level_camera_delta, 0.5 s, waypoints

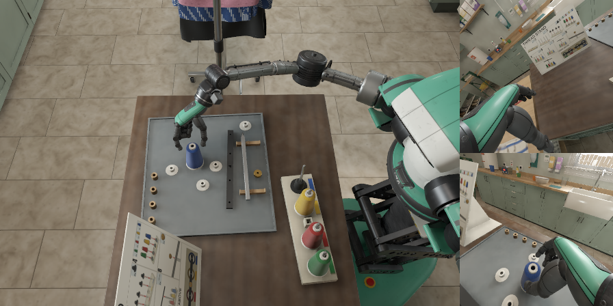R -128 1000 668, 8 88 -47, -98 -1 -20, 37, tips 15 11 124, 15 82 125, 6 44 74, -10 40 66, -22 39 59. L 315 815 22, 0 100 0, 98 0 17, 96, tips 15 12 123, 21 -106 124, 4 -106 125, -13 -107 122, -28 -104 102. Base. Camera 1109, -1 84 54, 100 1 0

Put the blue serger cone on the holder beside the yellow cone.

R500520500500500500499t501501500i500500500m500500500r500500499l500500500 L500500500
